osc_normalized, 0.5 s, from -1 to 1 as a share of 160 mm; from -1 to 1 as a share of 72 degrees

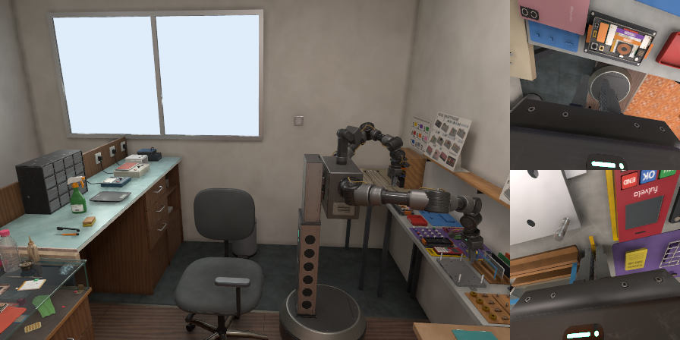R 638 -378 869, 20 0 -98, 3 100 1, 6. L 471 300 1012, 0 0 -100, 0 -100 0, 22. Base. Camera -336 -1874 1754, -6 96 -29, 100 6 0

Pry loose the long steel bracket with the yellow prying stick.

[-0.129, 0.053, 0.480, -0.001, 0.016, 0.153, 0.99, 0.005, -0.007, 0.000, 0.000, 0.000, 0.000, 0.60, 0.000, 0.000, 0.000]
